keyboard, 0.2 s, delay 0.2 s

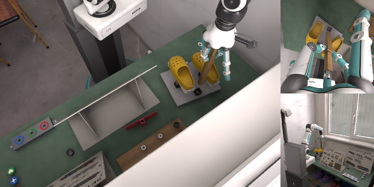R 231 580 444, 0 100 1, -100 0 -3, 18, tips 0 -18 147, 104 -34 137, 10 14 147, -10 12 146, -106 -34 135. Camera 867, -4 89 45, 100 5 0

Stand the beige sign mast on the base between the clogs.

> f10 s3 x3 middle 1 -1 0 ring 1 0 0
